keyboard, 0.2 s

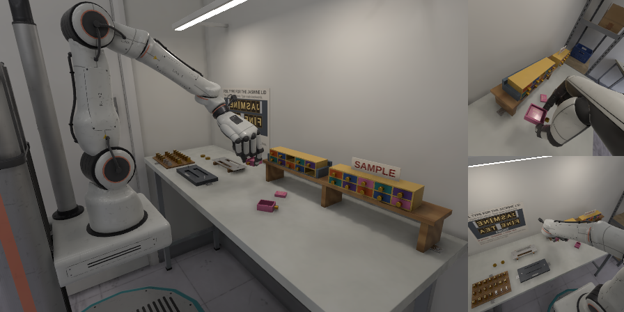R 50 292 948, 15 97 17, 71 1 -70, 19, tips 22 38 176, 22 94 178, 9 64 89, -14 60 80, -31 59 72. Base. Camera 405, -1 28 96, 100 4 0

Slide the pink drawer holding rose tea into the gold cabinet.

> d28 r18 s39 e6 l1 x15
